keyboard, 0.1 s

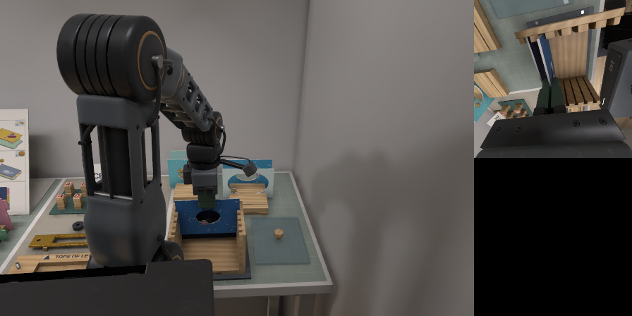R -70 488 689, 1 100 0, 5 0 -100, 1. Camera 632, 0 48 88, 100 0 0

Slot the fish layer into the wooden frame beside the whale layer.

> f10 x1
